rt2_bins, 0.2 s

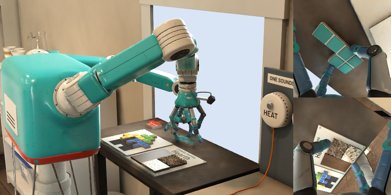R 410 -253 163, 0 0 -100, -97 24 0, 61, tips 0 -37 123, 96 0 108, 0 37 123, -96 0 108. L 542 0 17, 0 1 -100, -96 -29 -1, 44, tips 0 29 122, 94 0 109, 0 -29 122, -97 0 107. Base. Camera -405 -1605 699, 43 87 -26, 89 -45 -2

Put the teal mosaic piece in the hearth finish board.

0 128 128 128 128 128 128 132 128 128 128 128 128 128 128 128 128 128 128 128 128 128 131 128 128 128 195 128 128 128 128 128 128 128 128 128 128 128 128 128 128 128
